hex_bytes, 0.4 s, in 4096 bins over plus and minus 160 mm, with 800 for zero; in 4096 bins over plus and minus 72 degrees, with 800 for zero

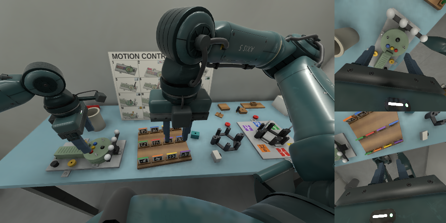R 22 232 182, 0 100 0, 100 0 5, 33. L -265 315 236, 0 100 0, 35 0 -93, 82. Base. Head -19 40. Camera 409, 0 64 76, 100 0 0

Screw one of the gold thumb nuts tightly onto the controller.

800800800800800800B2868364D8377FE7FE2F3BCD800800800800800
